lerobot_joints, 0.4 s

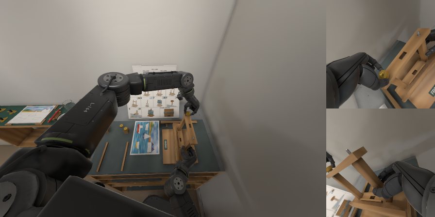R joints -17 2 -44 108 102 62 -13, 407 -25 153, 90 36 -23, 32 -93 -21, 18, tips 13 22 104, 18 53 106, 3 53 105, -11 53 102, -23 56 92. L joints 88 16 -98 67 110 -64 -39, 559 3 264, -7 21 -97, -6 97 22, 11, tips 15 -23 104, 15 -55 105, 6 -38 53, -8 -36 47, -18 -35 43. Torso joints 852. Base. Head 17 46. Camera 130 24 723, 66 20 -72, 29 -96 0
{"right_j1.pos": -17.3, "right_j2.pos": 1.7, "right_j3.pos": -44.0, "right_j4.pos": 107.6, "right_j5.pos": 101.9, "right_j6.pos": 61.6, "right_j7.pos": -13.1, "right_grip.pos": 23, "right_thumb_x.pos": 12.9, "right_thumb_y.pos": 21.9, "right_thumb_z.pos": 104.5, "right_index_x.pos": 17.9, "right_index_y.pos": 52.7, "right_index_z.pos": 105.8, "right_middle_x.pos": 3.4, "right_middle_y.pos": 52.9, "right_middle_z.pos": 105.4, "right_ring_x.pos": -10.7, "right_ring_y.pos": 52.9, "right_ring_z.pos": 102.1, "right_little_x.pos": -22.8, "right_little_y.pos": 56.4, "right_little_z.pos": 92.0, "left_j1.pos": 88.4, "left_j2.pos": 15.9, "left_j3.pos": -98.2, "left_j4.pos": 67.0, "left_j5.pos": 110.0, "left_j6.pos": -63.7, "left_j7.pos": -39.3, "left_grip.pos": 13, "left_thumb_x.pos": 14.8, "left_thumb_y.pos": -23.0, "left_thumb_z.pos": 104.2, "left_index_x.pos": 15.4, "left_index_y.pos": -54.9, "left_index_z.pos": 105.4, "left_middle_x.pos": 5.6, "left_middle_y.pos": -37.7, "left_middle_z.pos": 52.6, "left_ring_x.pos": -8.3, "left_ring_y.pos": -35.6, "left_ring_z.pos": 46.8, "left_little_x.pos": -18.3, "left_little_y.pos": -34.9, "left_little_z.pos": 43.0, "t1.pos": 851.9, "forward.pos": 0.0, "left.pos": 0.0, "turn_left.pos": 0.0, "pan.pos": 16.6, "tilt.pos": 46.2}

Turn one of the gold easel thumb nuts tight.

{"right_j1.pos": -17.4, "right_j2.pos": 1.7, "right_j3.pos": -44.0, "right_j4.pos": 107.8, "right_j5.pos": 101.9, "right_j6.pos": 61.6, "right_j7.pos": -13.2, "right_grip.pos": 2, "right_thumb_x.pos": 13.8, "right_thumb_y.pos": 35.6, "right_thumb_z.pos": 100.9, "right_index_x.pos": 16.9, "right_index_y.pos": 43.8, "right_index_z.pos": 103.7, "right_middle_x.pos": 3.4, "right_middle_y.pos": 48.7, "right_middle_z.pos": 104.8, "right_ring_x.pos": -10.8, "right_ring_y.pos": 48.5, "right_ring_z.pos": 101.4, "right_little_x.pos": -22.8, "right_little_y.pos": 46.8, "right_little_z.pos": 92.0, "left_j1.pos": 88.1, "left_j2.pos": 15.0, "left_j3.pos": -97.8, "left_j4.pos": 64.7, "left_j5.pos": 112.7, "left_j6.pos": -65.9, "left_j7.pos": -45.9, "left_grip.pos": 14, "left_thumb_x.pos": 14.8, "left_thumb_y.pos": -21.8, "left_thumb_z.pos": 104.3, "left_index_x.pos": 15.2, "left_index_y.pos": -56.0, "left_index_z.pos": 105.5, "left_middle_x.pos": 5.7, "left_middle_y.pos": -37.7, "left_middle_z.pos": 52.5, "left_ring_x.pos": -8.5, "left_ring_y.pos": -34.9, "left_ring_z.pos": 47.3, "left_little_x.pos": -17.7, "left_little_y.pos": -34.1, "left_little_z.pos": 43.7, "t1.pos": 851.0, "forward.pos": 0.0, "left.pos": 0.0, "turn_left.pos": 0.0, "pan.pos": 16.6, "tilt.pos": 46.2}
